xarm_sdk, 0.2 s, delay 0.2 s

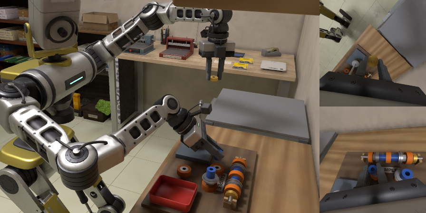R 601 -39 81, 75 16 -64, 21 -98 0, 22. L 537 198 234, 0 0 -100, 90 44 0, 29. Base. Camera 648 -786 554, -27 87 -41, 95 31 2
right.set_servo_cartesian([600.5, -39.0, 80.8, 179.8, -50.0, 12.3])
right.set_gripper_position(169)
left.set_servo_cartesian([537.4, 198.4, 234.4, 179.8, 0.0, 116.1])
left.set_gripper_position(224)
base.move(0.0, 0.0, 0.0)

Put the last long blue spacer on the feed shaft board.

right.set_servo_cartesian([601.9, -41.1, 50.2, 179.8, -50.0, 12.3])
right.set_gripper_position(4)
left.set_servo_cartesian([537.2, 198.5, 234.7, 179.8, 0.0, 116.1])
left.set_gripper_position(1)
base.move(-0.1, 0.0, 0.0)
